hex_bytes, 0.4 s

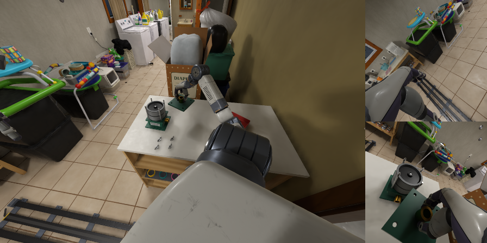R -7 456 643, 0 100 1, -85 0 53, 24, tips 16 26 124, 24 66 125, 6 63 125, -10 43 56, -22 42 51. L -487 255 224, 0 100 0, 85 0 -52, 96, tips 15 12 123, 21 -106 124, 4 -106 125, -13 -107 122, -28 -104 102. Base. Head -58 46. Camera 660, 0 72 70, 100 0 0

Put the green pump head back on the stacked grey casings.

A42B936ED80C80B5E9E75800800800800800800800800800800800800800800800800800800800800800000800800800800800800800800800800800800800800800800800800800800
